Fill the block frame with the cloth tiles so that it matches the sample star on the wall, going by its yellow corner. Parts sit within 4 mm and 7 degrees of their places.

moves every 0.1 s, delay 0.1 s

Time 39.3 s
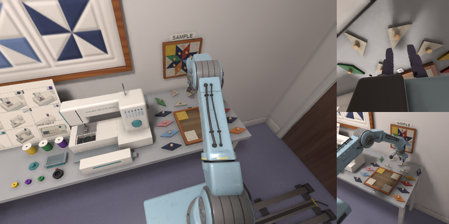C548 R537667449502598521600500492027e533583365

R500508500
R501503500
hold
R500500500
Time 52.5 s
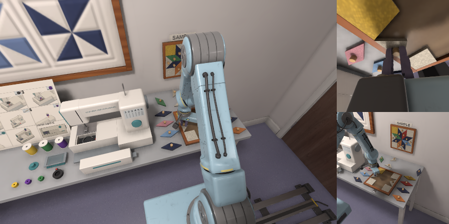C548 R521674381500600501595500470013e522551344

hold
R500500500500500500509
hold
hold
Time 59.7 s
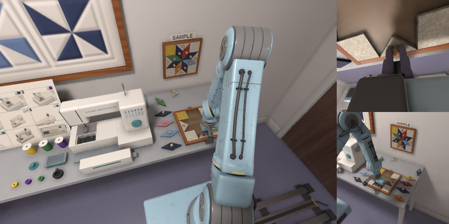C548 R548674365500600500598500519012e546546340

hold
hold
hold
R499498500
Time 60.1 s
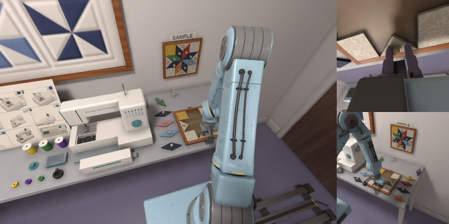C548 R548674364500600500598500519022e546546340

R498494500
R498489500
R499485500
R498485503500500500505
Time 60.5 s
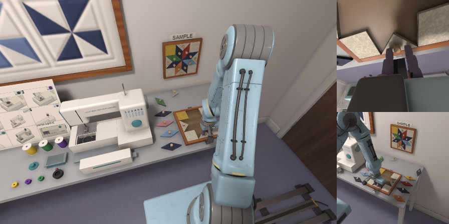C548 R547671364500600500598500519022e545542336

R496491509501500500500
R492497520503500501500
R486500532504499501500
R480500543506499501500
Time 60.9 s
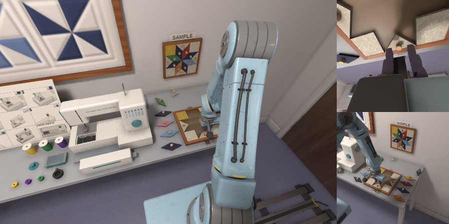C548 R545668370499600503598500519027e543543337

R476500550507499502500
R476500555508498502500
R476500557508498502500
R475500555508499502500
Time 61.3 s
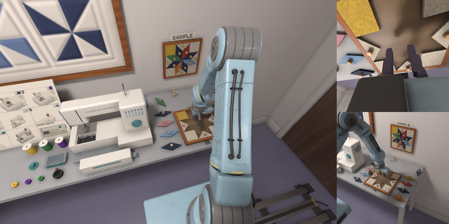C548 R535668392497599513598500522027e539549344

R475500556508499502500
R475500556508499502500
R475500556508499502500
R474501557508499502500
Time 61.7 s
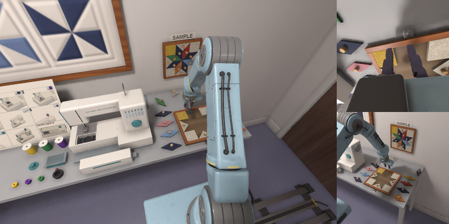C548 R525668417494597524597500523027e533559352

R475502556508498502500
R478503553508498502500
R480505548508499502500
R484506537506500501500
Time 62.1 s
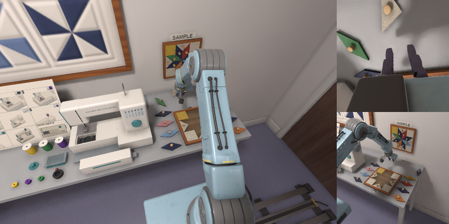C548 R516668438491594533597500526027e530569358

R489504525504500501500
R495502513
R499501505
R500500501501500500500
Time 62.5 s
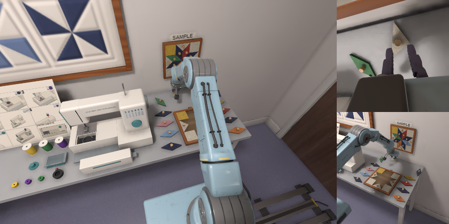C548 R510670450489592539596500526027e527579363

hold
hold
R500503501
R500506502
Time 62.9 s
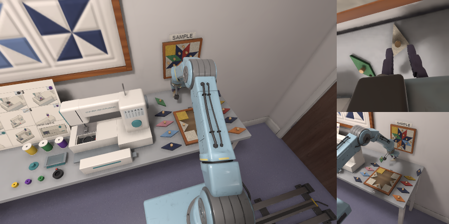C548 R510670450489591539596500526027e527579363

R500509503
R499511505
R500510505
R501507503500500500483
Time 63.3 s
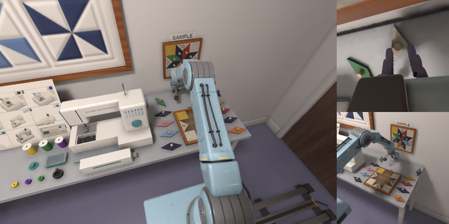C548 R510674452489591539596500526027e527584365

hold
R501501501
hold
R500500500500500500497
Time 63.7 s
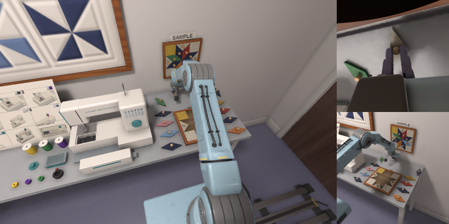C548 R511675452489591539596500526013e527584365

R500497498
R501493497500500500497
R502486495
R503482492500501500500
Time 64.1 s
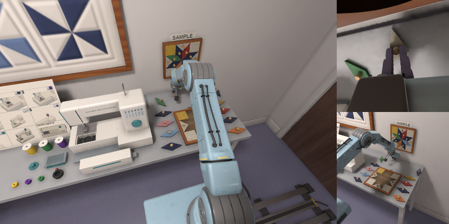C548 R511673451489591540596500526012e528581364

R506481486500505500500
R509483482500510500500
R512488476499518500500
R516495472499524500500
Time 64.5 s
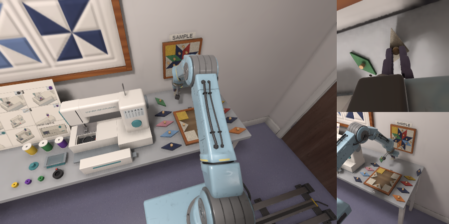C548 R514666445494591541599500515012e524570358

R520499469500529500500
R523499468500532499500
R524500466499534499500
R523500467499533500500
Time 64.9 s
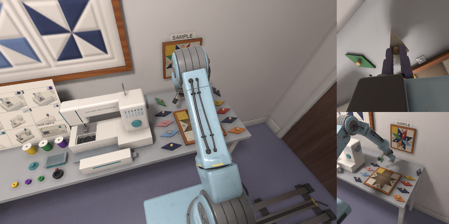C548 R523665431511591539596500472012e511563351

R524501466500534500500
R523501467500533499500
R521503468499530499500
R519505472499527499500
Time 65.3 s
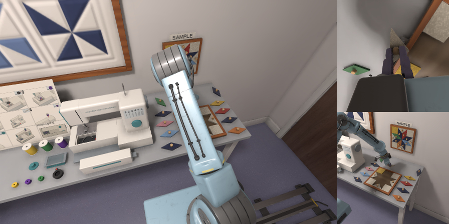C548 R533665417528591530571501430012e498562345

R514509480499520500500
R508512488500512500500
R505512494
R501508498
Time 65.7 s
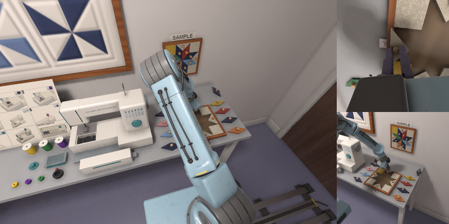C548 R538669409535591521551501414012e494566346

R500504500499500500500
hold
hold
hold
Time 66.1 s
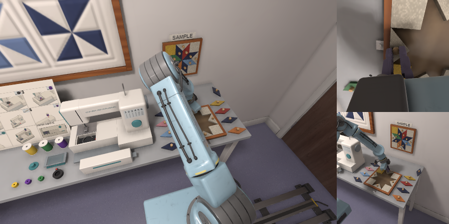C548 R538670409535591520551500414012e494567346

hold
R499500500501500500500
R499502499
R499504499
R500506500
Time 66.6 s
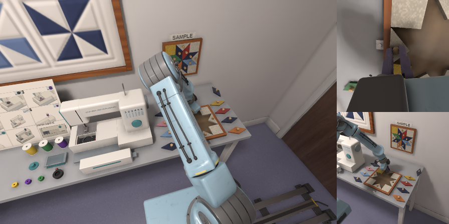C548 R538671409535591521551501414012e494567346

R500505502
R500504502
R499504501
R499503501
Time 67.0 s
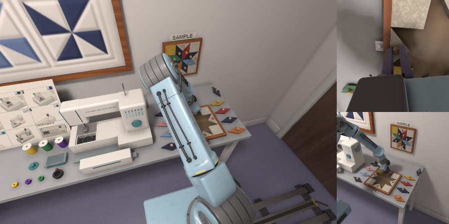C548 R538673409535591521551500414012e494568347

hold
hold
R500500500501500500509
hold
hold
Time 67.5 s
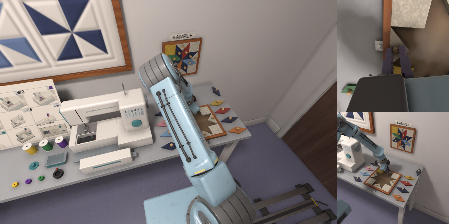C548 R538673409535591522551501414015e493569347

hold
hold
R500496501
R499491502
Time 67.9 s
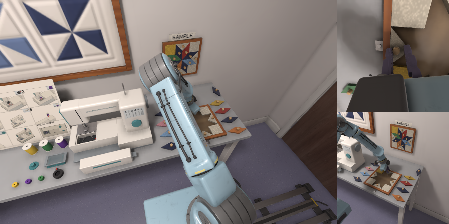C548 R538672409535591522551501414021e494568347

R499486502
R500484502500499500505
R504489505
R510494510500497500500
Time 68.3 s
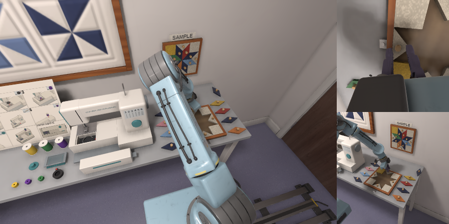C548 R538667411535591522551501414026e494565345

R519499520499495500500
R527500529500493500500
R534501537500490500500
R538500541500489500500
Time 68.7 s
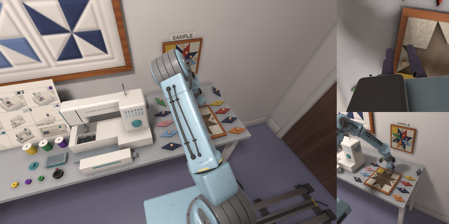C548 R549667422532591525560501420026e507568352

R540499542500489500500
R541500543500488500500
R542502544500488500500
R540504542500489500500
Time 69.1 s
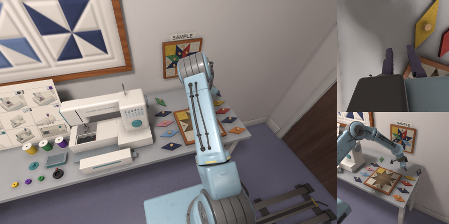C548 R566667441528591530573500432026e527576362

R535506538501490500500
R531508533501491500500
R522507523500493500500
R513505514500496500500
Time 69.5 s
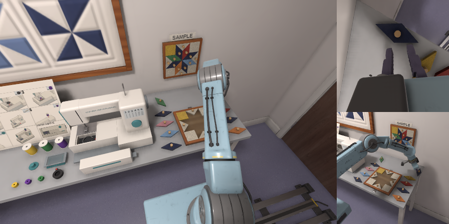C548 R580670454524591533581499442026e543590367

R505502507
hold
hold
hold
R500502501
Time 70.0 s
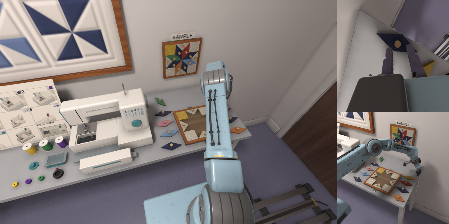C548 R581670456524591533582500443026e545593368

R502505501
R503509502
R503511503
R503510503
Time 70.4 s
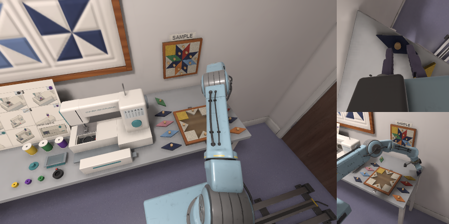C548 R582673457524591533582500443026e546596368

R504506501
R503503500
hold
hold
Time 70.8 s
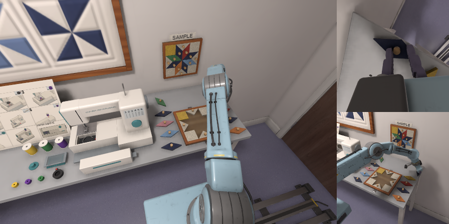C548 R583675457524591533582500443026e547598369

R500500500500500500484
hold
hold
hold
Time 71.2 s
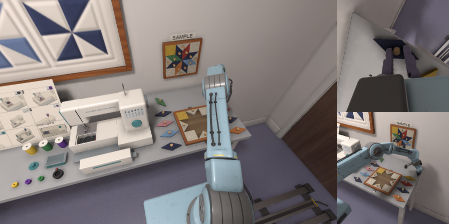C548 R583675457524591533582500443013e547598369

R500499500500500500497
R499497499
R498493497500500500497
R496487495
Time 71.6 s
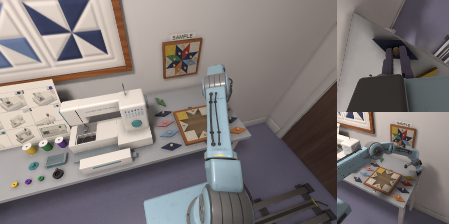C548 R583674457524591533582500443012e547598369

R494482492
R490481487500499500500
R485483481500497500500
R478488473500496500500
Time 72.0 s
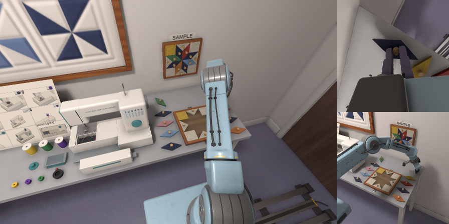C548 R578666451523591534583500445012e542584365

R473493467500495500500
R469497463500494500500
R468499460500494500500
R466500458499494500500
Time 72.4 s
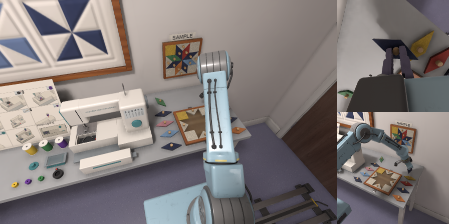C548 R566664435520591536588500452012e535567357

R467500459499494500500
R467501459499494500500
R467500459500494500500
R466500459500493500500
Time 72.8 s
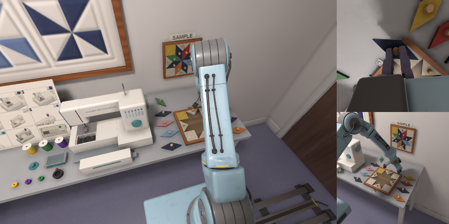C548 R553664420517591537591500459012e529558351

R467500460499493500500
R471502463499494500500
R474504467499495500500
R482509477500497500500
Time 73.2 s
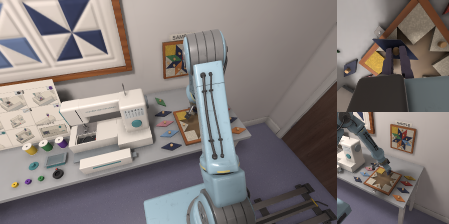C548 R538665402514591538595499468012e521549342

R487512486500498500500
R494511494
R498508498
R500505500
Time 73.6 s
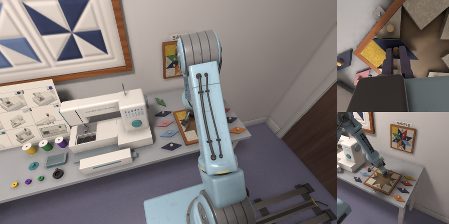C548 R535669398513591539595499470012e519550343

hold
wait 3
R500501500
R500503499
R500505499
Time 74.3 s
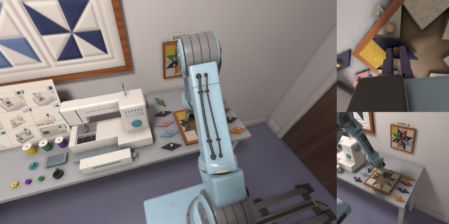C548 R535670398513591539595499470012e519551343

R500505501
R499505502
R498505502
R498504501
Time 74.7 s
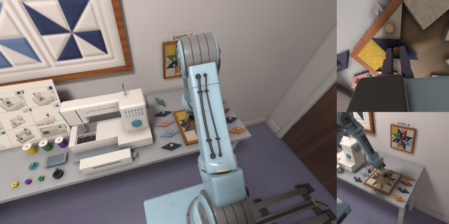C548 R534673398513591539595499470012e519553345

R499503501
hold
hold
R499501500500500501509
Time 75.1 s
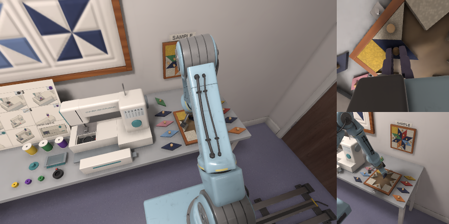C548 R534673398513591539595499470012e518553345

hold
R500500501500500500500
hold
R499498500
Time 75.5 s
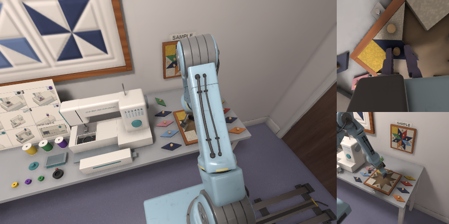C548 R534673399513591539595500470022e519553345

R498495500
R497489500
R497485501499499500500
R492485501498498501505
